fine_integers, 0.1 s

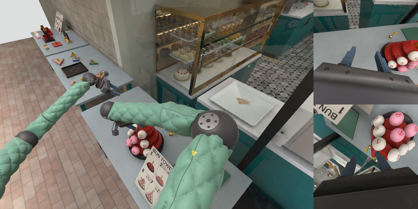R 719 130 302, 43 -40 -81, -27 80 -54, 56. L 914 461 287, 54 -54 -64, -71 -71 0, 56. Base. Camera 313 -254 998, 61 39 -69, 53 -85 -1
71917,12970,30207,-5517,26359,-7192,5556,91392,46058,28706,23866,-9821,11180,5594,0,0,0

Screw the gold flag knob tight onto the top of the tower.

73635,12204,32103,-3404,26986,-6990,5556,91392,46036,28725,23874,-9826,11176,5594,3,5,0
